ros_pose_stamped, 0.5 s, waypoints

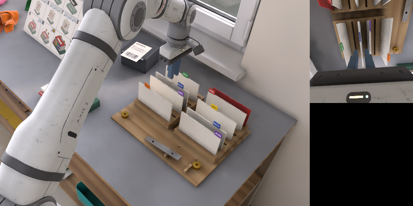R 718 70 153, 1 0 -100, -98 17 -1, 16. Camera -30 -309 826, 62 36 -70, 56 -83 6
pose: {position: {x: 0.7183, y: 0.0697, z: 0.1529}, orientation: {x: -0.643, y: 0.766, z: -0.001, w: 0.002}}
gripper: {position: 0.0159}

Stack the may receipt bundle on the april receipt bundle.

pose: {position: {x: 0.7192, y: 0.0699, z: 0.1089}, orientation: {x: -0.647, y: 0.763, z: -0.001, w: 0.002}}
